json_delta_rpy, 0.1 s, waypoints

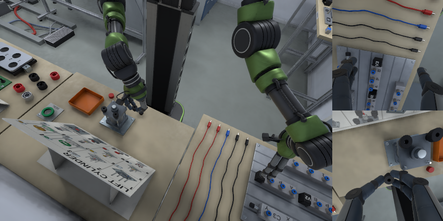R 440 57 126, -2 -6 -100, -22 -97 6, 12, tips 0 -14 145, 12 14 146, -12 15 147. L 442 594 139, 0 0 -100, -100 0 0, 126, tips 0 75 145, 12 -74 147, -12 -74 147. Base. Camera 807 267 726, -56 -12 -82, -35 93 10

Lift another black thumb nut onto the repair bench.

{"right": {"position": {"x": -8.3, "y": 49.2, "z": -97.9}, "rotation": {"roll": 0.2, "pitch": -0.3, "yaw": 6.5}, "grip": 0.00, "thumb": {"thumb_x": 0.0, "thumb_y": 9.8, "thumb_z": -3.9}, "index": {"index_x": 0.0, "index_y": -7.5, "index_z": -2.9}, "middle": {"middle_x": 0.0, "middle_y": -10.8, "middle_z": -3.8}}, "left": {"position": {"x": -0.4, "y": -0.3, "z": 0.3}}, "base": {"forward": -0.3, "left": -0.4, "turn_left": 0.0}}
